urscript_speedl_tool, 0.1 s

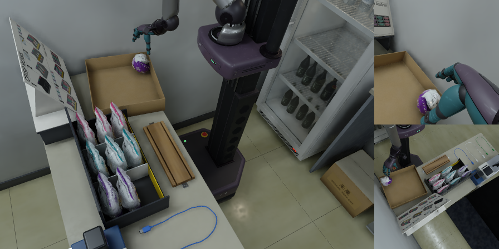R -153 842 1164, -22 98 2, -70 -17 69, 94, tips 15 -9 124, 20 96 127, 4 103 125, -13 103 121, -28 100 105. Base. Camera 1896, 6 77 63, 100 -8 0

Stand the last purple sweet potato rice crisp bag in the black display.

speedl(in_tool([-0.015, -0.054, 0.048, 0.07, -0.09, -0.69]), a=5)
rq_move(21)
set_thumb([0.001, 0.062, 0.002])
set_index([0.009, -0.057, -0.008])
set_middle([0.000, -0.017, 0.003])
set_ring([0.000, -0.014, -0.001])
set_little([0.002, -0.011, 0.011])
set_base([0.000, 0.000, 0.00])
